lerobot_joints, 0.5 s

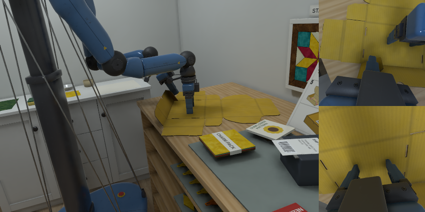R joints -22 20 70 0 -90 35, 517 -36 15, 1 0 -100, -22 -98 0, 80. L joints -21 -8 108 -4 -72 3, 462 85 61, 46 -10 -88, -30 -95 -5, 0. Torso joints 780. Base. Camera 373 -1106 419, 0 94 -33, 99 -4 -10
{"right_j1.pos": -22.3, "right_j2.pos": 19.6, "right_j3.pos": 70.3, "right_j4.pos": -0.1, "right_j5.pos": -89.7, "right_j6.pos": 35.1, "right_grip.pos": 85, "left_j1.pos": -21.0, "left_j2.pos": -8.5, "left_j3.pos": 108.3, "left_j4.pos": -4.1, "left_j5.pos": -72.2, "left_j6.pos": 3.2, "left_grip.pos": 0, "t1.pos": 779.7, "forward.pos": 0.0, "left.pos": 0.0, "turn_left.pos": 0.0}

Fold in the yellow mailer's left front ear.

{"right_j1.pos": -22.1, "right_j2.pos": 19.6, "right_j3.pos": 67.6, "right_j4.pos": 0.1, "right_j5.pos": -87.4, "right_j6.pos": 34.5, "right_grip.pos": 85, "left_j1.pos": -25.8, "left_j2.pos": -11.2, "left_j3.pos": 107.5, "left_j4.pos": -6.3, "left_j5.pos": -69.4, "left_j6.pos": 13.5, "left_grip.pos": 0, "t1.pos": 778.6, "forward.pos": -0.1, "left.pos": 0.0, "turn_left.pos": 0.0}
